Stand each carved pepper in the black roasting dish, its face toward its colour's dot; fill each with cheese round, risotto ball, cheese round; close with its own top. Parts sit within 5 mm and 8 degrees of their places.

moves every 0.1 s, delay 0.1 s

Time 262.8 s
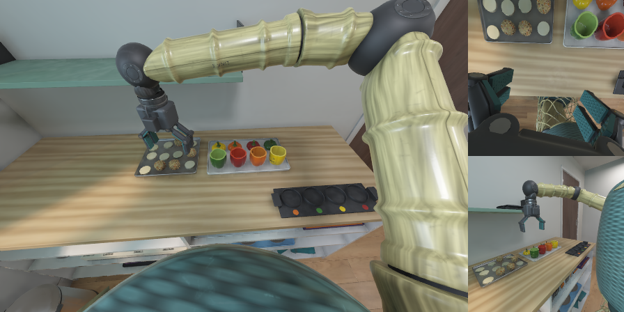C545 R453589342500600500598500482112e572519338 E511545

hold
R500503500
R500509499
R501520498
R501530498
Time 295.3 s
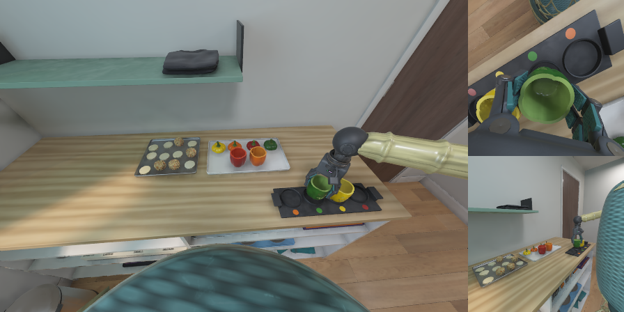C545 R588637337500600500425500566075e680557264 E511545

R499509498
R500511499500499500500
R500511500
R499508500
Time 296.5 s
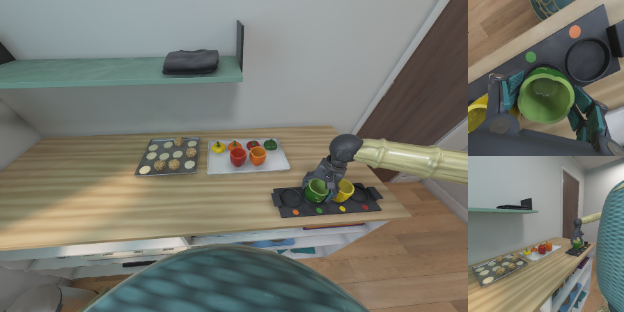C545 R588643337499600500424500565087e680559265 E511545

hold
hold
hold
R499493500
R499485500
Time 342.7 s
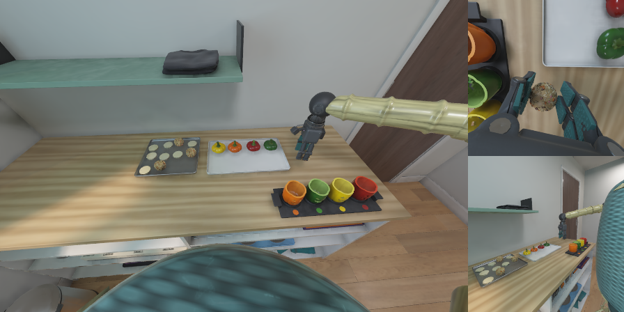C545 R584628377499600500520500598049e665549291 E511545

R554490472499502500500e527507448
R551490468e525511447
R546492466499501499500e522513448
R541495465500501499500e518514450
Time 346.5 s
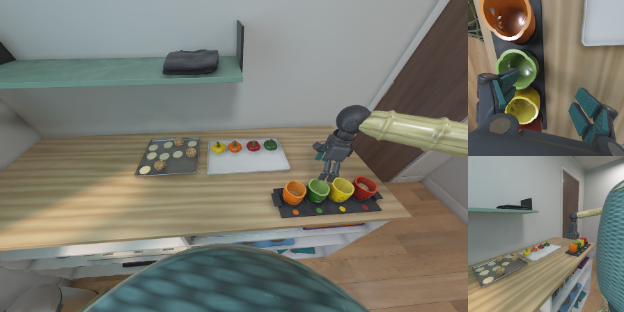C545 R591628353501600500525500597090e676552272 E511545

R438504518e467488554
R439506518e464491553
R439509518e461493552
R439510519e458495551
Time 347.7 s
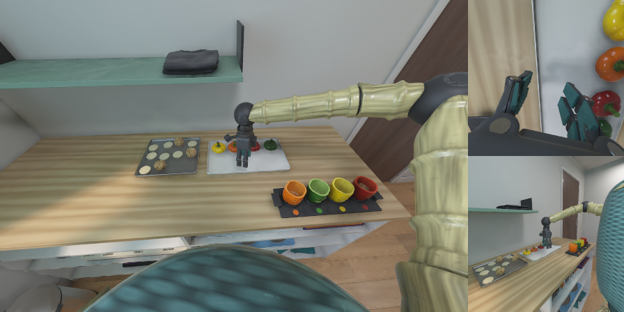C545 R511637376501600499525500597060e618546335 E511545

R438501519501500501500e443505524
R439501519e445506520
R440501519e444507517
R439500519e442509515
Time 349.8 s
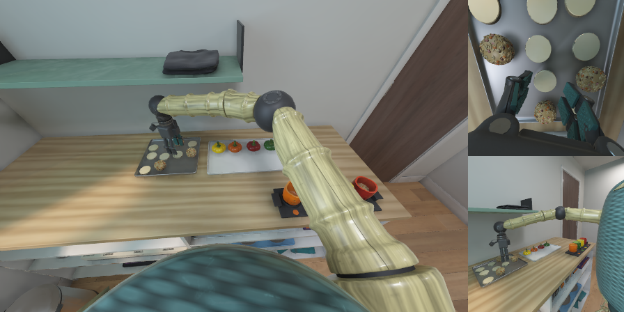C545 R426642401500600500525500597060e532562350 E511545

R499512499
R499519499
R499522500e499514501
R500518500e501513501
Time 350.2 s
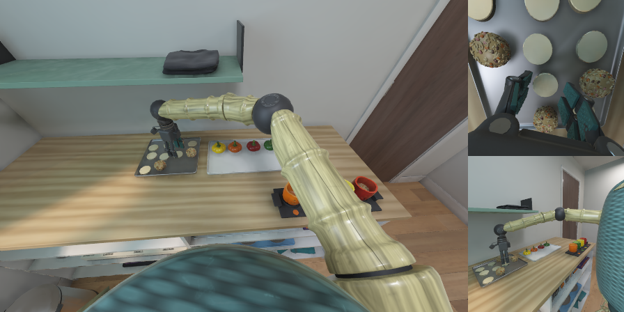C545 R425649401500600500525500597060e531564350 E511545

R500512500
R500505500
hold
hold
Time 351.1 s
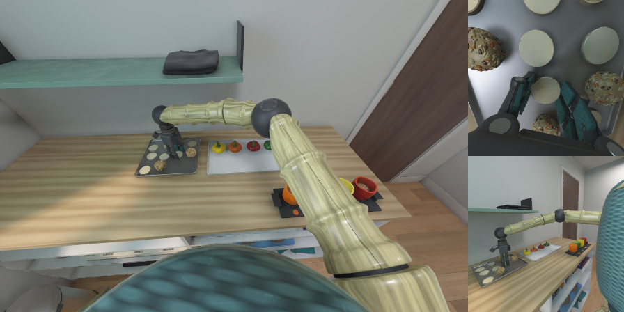C545 R425653401500600501525499597049e531568350 E511545

R500500500500500500494
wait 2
R500495500
R500488500
R500480500
R500475500e503489499
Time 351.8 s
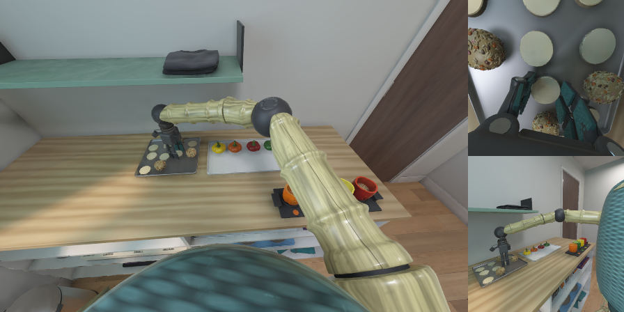C545 R425651401500600501525499597049e531567350 E511545

R501477500
R501484500499500500500
R500491500
hold
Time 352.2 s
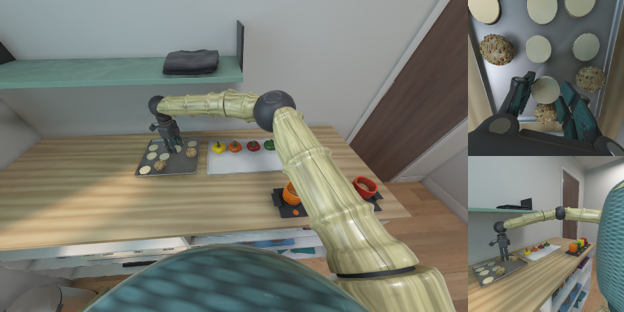C545 R425642401500600500525500597049e532562350 E511545

hold
hold
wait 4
Re502506501
R500500499e505516503
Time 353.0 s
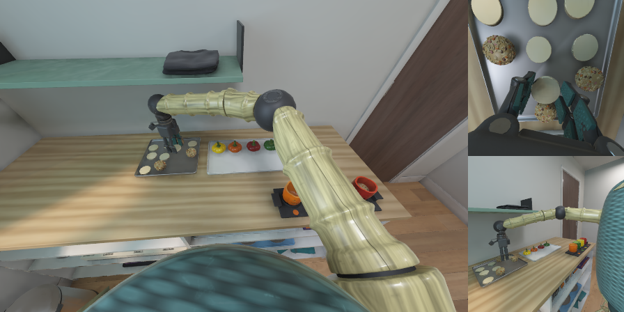C545 R425641401500600500525500597049e532562350 E511545

Re507524504
Re505527504
Re504528503
Re503526502
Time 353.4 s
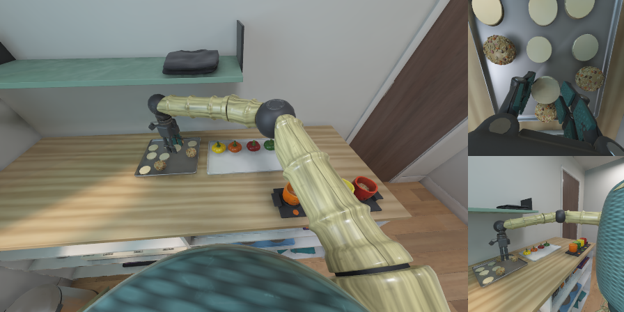C545 R425641401500600500524500597049e534570351 E511545

Re503525501
hold
hold
hold
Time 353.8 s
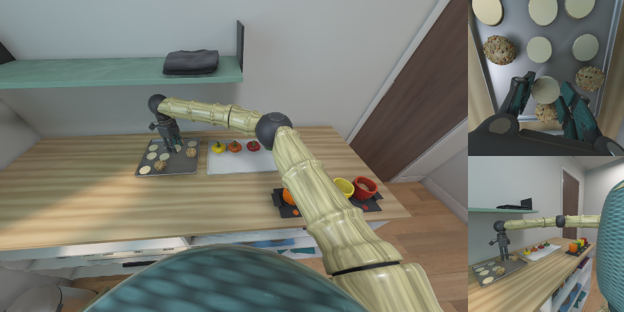C545 R425641401500600500525500597049e535580352 E511545

R506498499e508502501
R513495498e515500504
R525494496e528498504
R535494493e538498505
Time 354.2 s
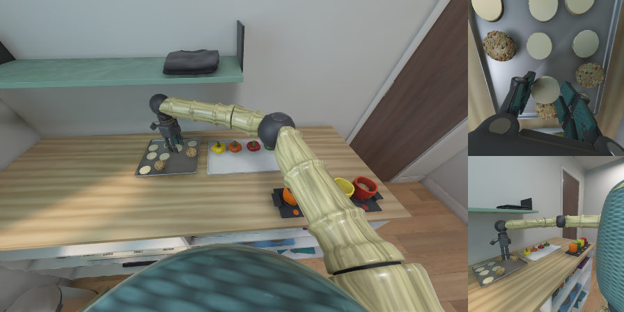C545 R428640401500600500525500597049e538580352 E511545

R547496492
R556498490e559499502
R561499489e562500499
R562499489e561500496
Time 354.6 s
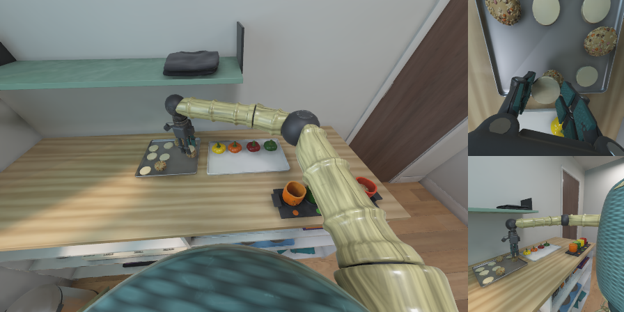C545 R448639397500600501524499597049e560580354 E511545

R562499490e562498492
R561499490e560497489
R562501489e559500486
R562498490e556500484
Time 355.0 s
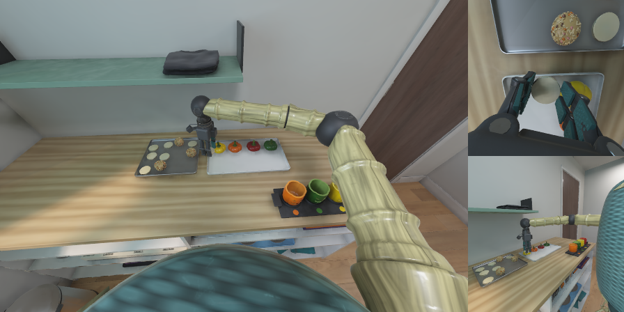C545 R474638393500600501525499597049e587578351 E511545

R561498490e555499481
R561499489e554497478
R562500489e554502475
R562498490e553499472
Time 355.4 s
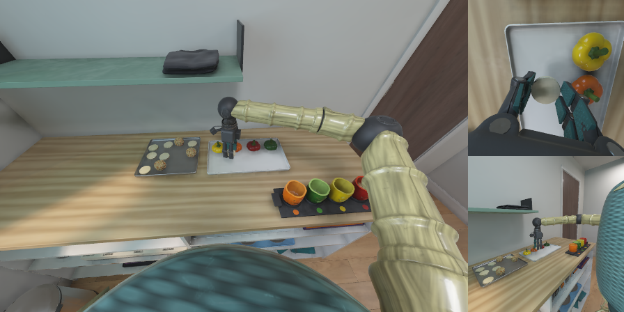C545 R501637388500600501524499597049e613577343 E511545

R561498490e550496470
R561497489e549499467
R561493490e547497465
R561492490e545497463
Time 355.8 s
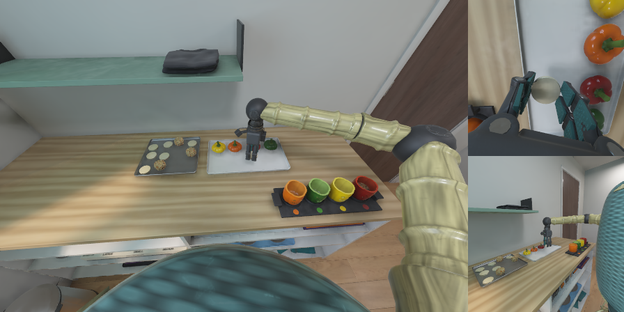C545 R528636384500600501524499597049e636577329 E511545

R561491490e543496461
R560493490e540499460
R561493490e538497458
R561493488e534497457
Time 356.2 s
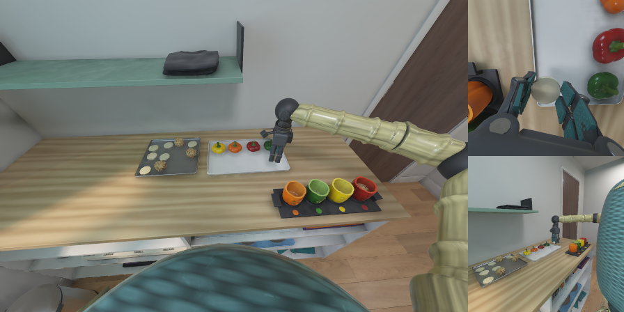C545 R555635380500600501524499597049e655578312 E511545

R559492485e533499455
R559493483e531499453
R558491481e529495451
R557493477499500499500e526499451
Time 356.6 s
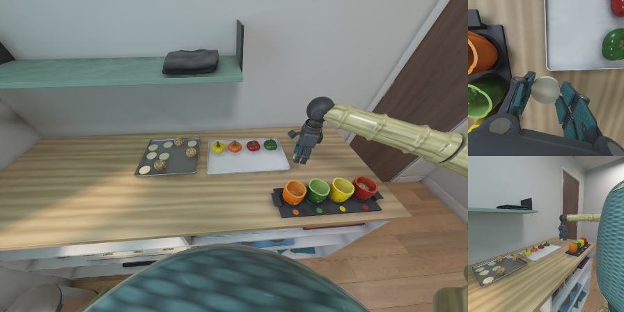C545 R581631373500600501524499597049e670576292 E511545

R555491475e523500451
R553493474e522500448
R549495472e518502450
R545496472e515503452
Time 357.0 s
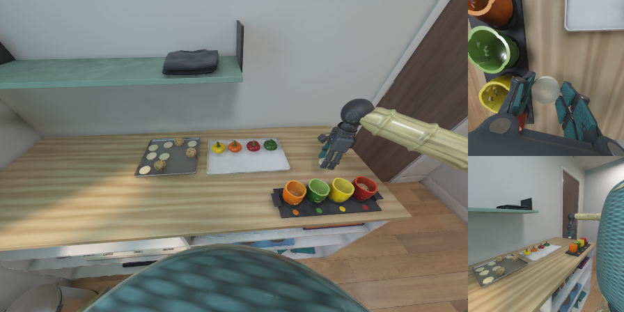C545 R606628363500600501524499597049e681576269 E511545

R540498473
R535498474
R531499476
R527500478
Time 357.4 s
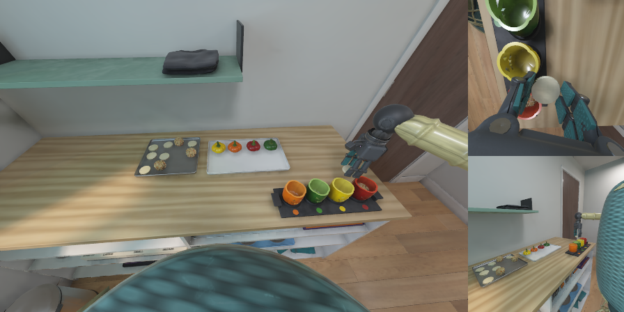C545 R624627351500600501524499597049e686577249 E511545

R522502481
R517505485
R511509490
R507511494
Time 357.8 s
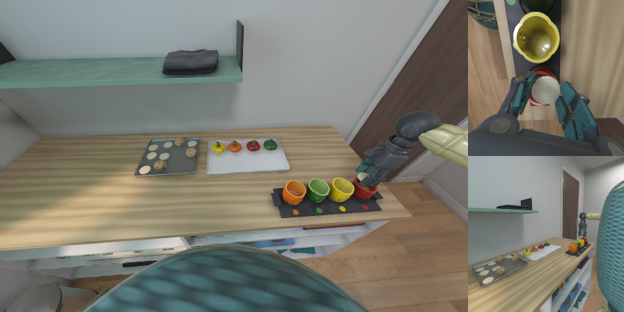C545 R634628343500600501524499597049e688577236 E511545

R503510497
R500506499
R499503500
hold
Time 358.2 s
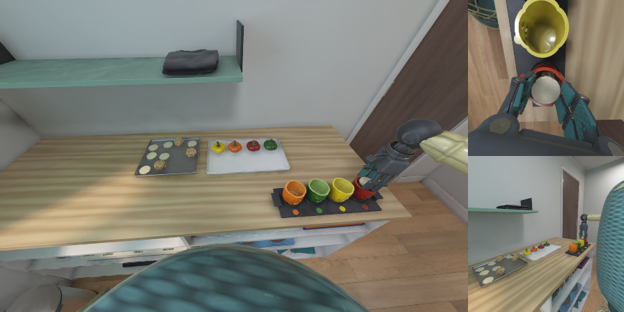C545 R637632341500600500524500597049e689578233 E511545

hold
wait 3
R499498500
hold
hold
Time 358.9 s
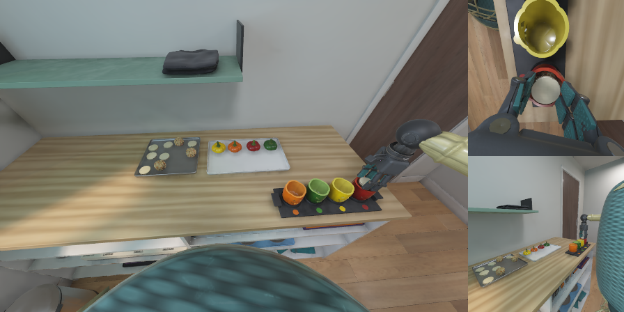C545 R637632341500600500524500597049e689578233 E511545

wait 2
R499500499
hold
R499499499500500500514
R499499500
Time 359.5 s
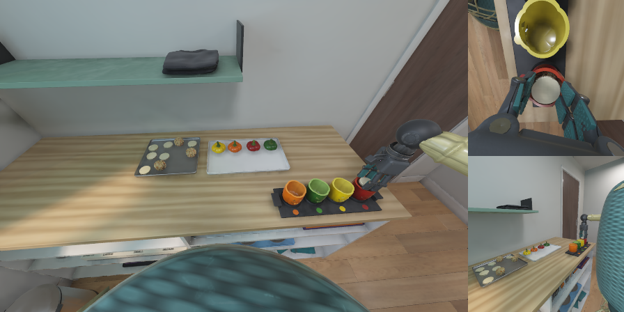C545 R636632341500600500524500597050e689578233 E511545

hold
hold
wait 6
R499494500
R499488500
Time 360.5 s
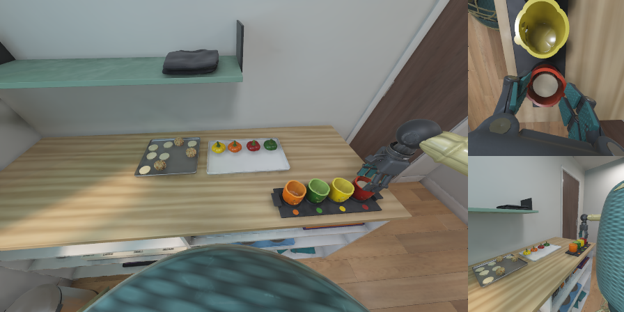C545 R636632341500600500524500597063e689578233 E511545

R499485500
R500486500
R500491500
hold
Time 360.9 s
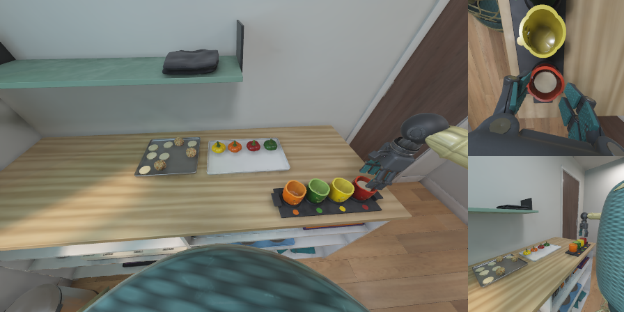C545 R636627341500600500524499597063e689577233 E511545

hold
hold
hold
B500500505
B500500518
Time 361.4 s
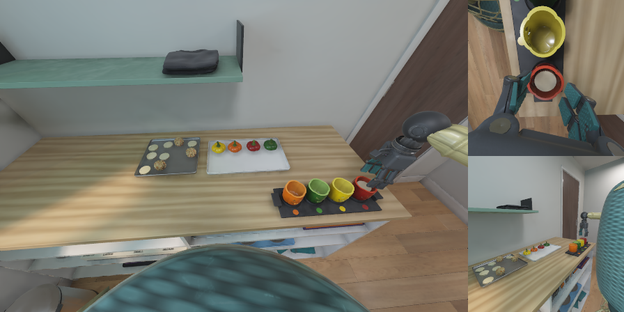C545 R636626341500600500524500597063e689577233 E511545

R498499501 B500500535
B500500550
R497500502 B500500559
B500500560
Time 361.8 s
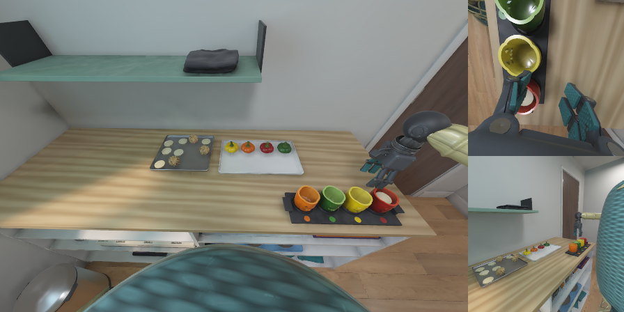C545 R636626341500600500524499597063e689577229 E511545

B500500553
R500499499 B500500542
B500500525
R500499499
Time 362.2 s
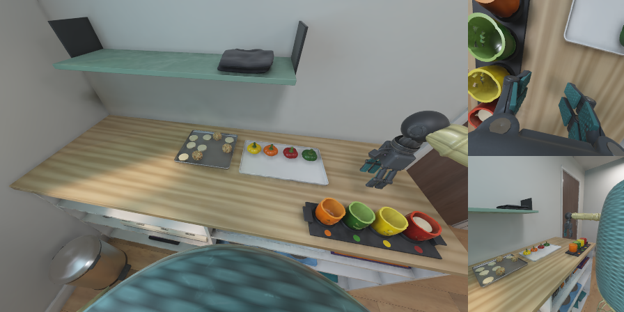C545 R636626341501600500524500597063e689577232 E511545

R501499498
hold
hold
hold
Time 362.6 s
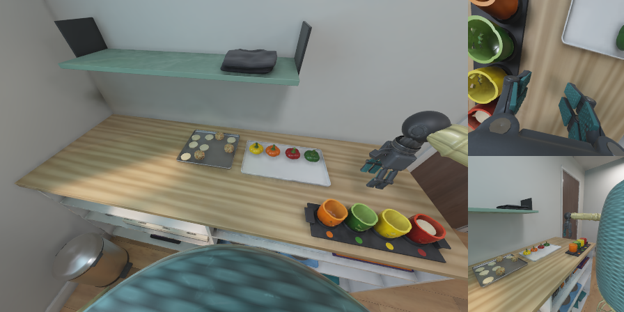C545 R636626341500600500524500597063e689577233 E511545

hold
R494500503
R487502507
R476504513
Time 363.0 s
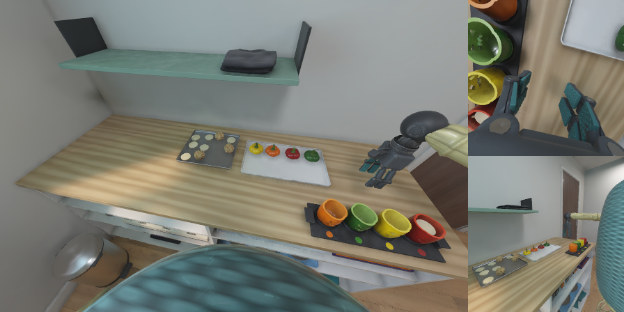C545 R635626342500600500524500597063e688577234 E511545

R467505518500500500497
R457506524
R450508528e490499552
R447509530e486502557
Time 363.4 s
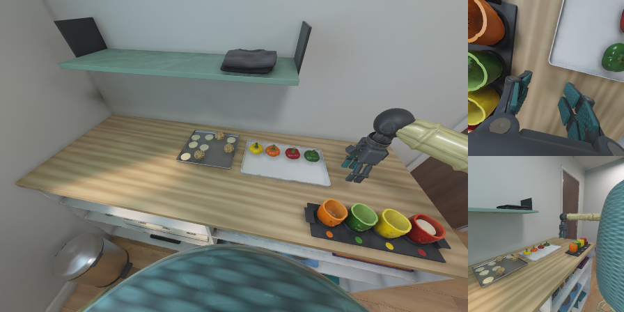C545 R619629351501600500524500597060e687575248 E511545

R446510531
R445510531
R445509530e476501557
R445509531e474503555
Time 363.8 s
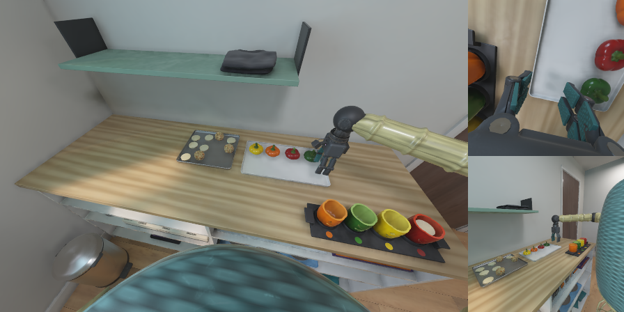C545 R596634364501600500524500597060e679575274 E511545

R446510530e471501553
R447508530e468501552
R445506531e464502552
R444503531e461501550
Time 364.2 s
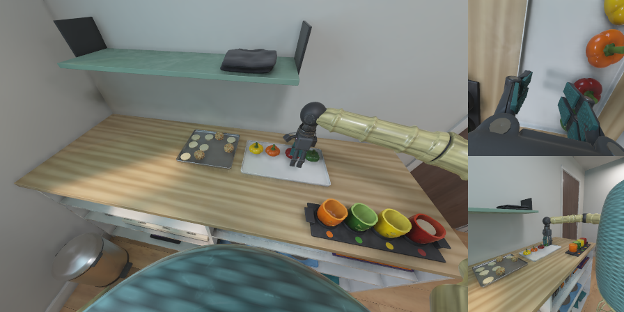C545 R572638377500600499524500597060e666577298 E511545

R445502530e459502547
R446498531e459499543
R446500531e456498541
R445500531e452500540
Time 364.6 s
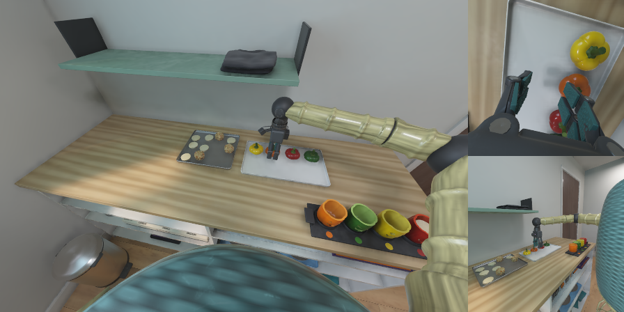C545 R548638390500600499524501597060e648576319 E511545

R446499531e451502537
R446499531e450502534
R446500531e447500532
R446501531e447499528
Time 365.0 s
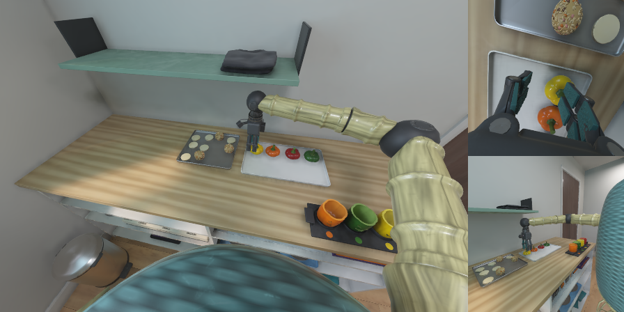C545 R524638404500600499524501597060e626577336 E511545

R446501531e444501526
R446500531e443503523
R446501531e441502520
R447501531e441502516
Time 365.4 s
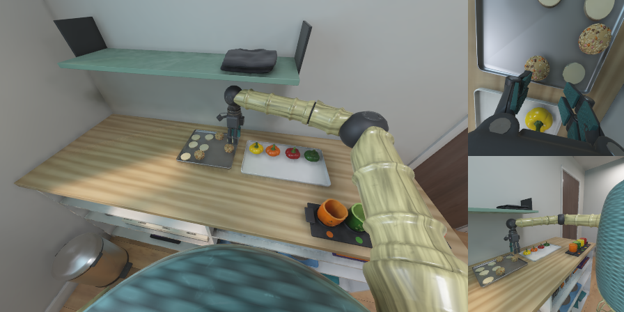C545 R500638417500600499524501597060e601577347 E511545

R450501530e441504513
R455500527e445502509
R459501524e448502506
R466503521e453505504
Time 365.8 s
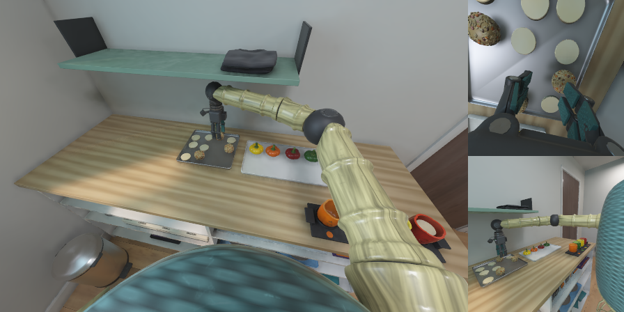C545 R479639429500600499524501597060e574577353 E511545

R471504519
R478506514
R484504511
R489503508
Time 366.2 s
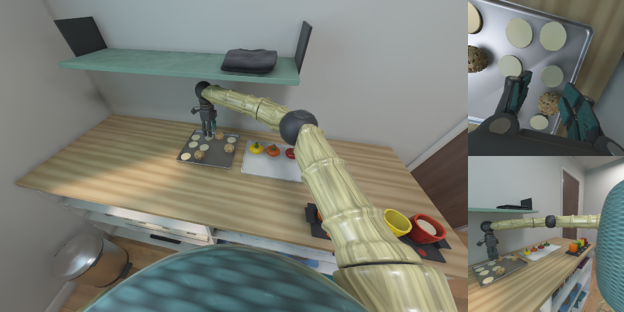C545 R466641436500600499524501597060e555579354 E511545

R493502506
R497501503
R499500501501500500500
hold
